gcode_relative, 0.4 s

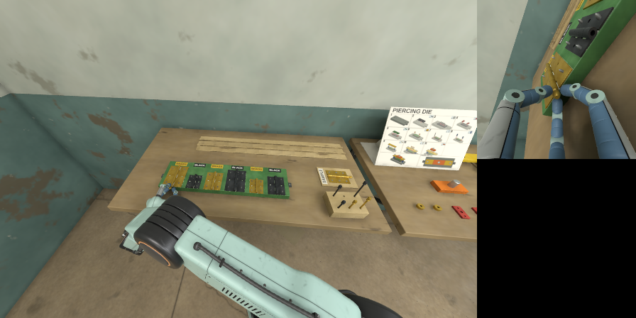R 550 413 886, 93 -29 -22, -21 7 -98, 16, tips 0 -16 145, 14 8 146, -12 9 146. Base. Head -12 46. Camera 51 194 1538, 68 -14 -72, -20 -98 0

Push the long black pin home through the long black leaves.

G91 G1 X-17.3 Y5.9 Z4.5 A0.0 B0.0 C0.0 S19.0
M100 (thumb) 0.0 -1.0 1.0
M100 (index) 1.7 1.6 0.5
M100 (middle) -2.6 0.2 0.9
